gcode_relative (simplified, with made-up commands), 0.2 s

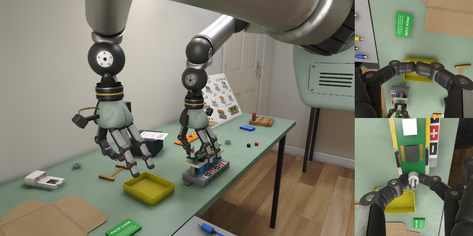R 406 120 108, 1 -1 -100, -100 0 -1, 12, tips 0 -16 144, 23 79 145, 0 14 146, -23 78 145. L 442 398 175, -1 0 -100, 100 0 -1, 0, tips 0 10 128, 23 -91 138, 0 -4 130, -23 -91 138. Base. Camera -1 737 428, 58 -77 -27, -80 -60 -1

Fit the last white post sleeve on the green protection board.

T1 G91 G1 X-0.1 Y-0.1 Z-2.5 A0.0 B0.0 C0.0 S0.0
